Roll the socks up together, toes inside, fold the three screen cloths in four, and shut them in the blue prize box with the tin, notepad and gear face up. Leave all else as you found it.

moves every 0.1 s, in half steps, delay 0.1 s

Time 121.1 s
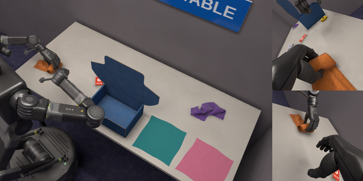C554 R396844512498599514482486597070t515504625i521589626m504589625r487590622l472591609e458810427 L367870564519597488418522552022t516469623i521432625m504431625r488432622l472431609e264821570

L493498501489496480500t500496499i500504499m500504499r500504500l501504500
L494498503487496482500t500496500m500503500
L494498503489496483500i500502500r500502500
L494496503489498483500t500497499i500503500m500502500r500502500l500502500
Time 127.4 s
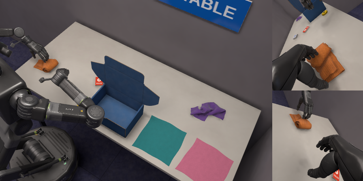C554 R396844512498599514482486597070t515504625i521589626m504589625r487590622l472591609e458810427 L342863577512599494411514544085t515503624i521403626m503403625r487403622l473405607e247800565

L511484492507502516500t500502500i500499500m501498500r500498500
L523490486510502518500t500501500
L530490482511502520500t500502500i500498500m500498500r500498500l499495498
L538492476511502520500
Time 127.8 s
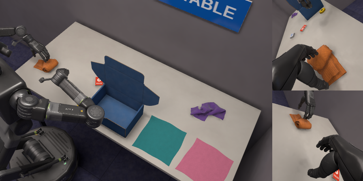C554 R396844512498599514482486597070t515504625i521589626m504589625r487590622l472591609e458810427 L345861575500600500411500546089t515505624i522402626m504401625r487401622l473404606e252805568

L542492472511502520500t500502500i499498500m500498500r500498500l499496498
L548494466509502520500
L549496467510502518500e571536525
L533498479
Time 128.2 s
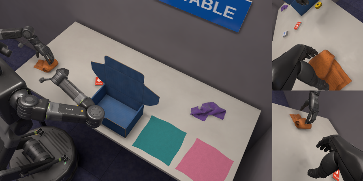C554 R396844512498599514482486597070t515504625i521589626m504589625r487590622l472591609e458810427 L354860569486599507413485547093t515507624i521400625m504400625r487399622l473402606e265814573

L513496490
hold
L499498499
hold
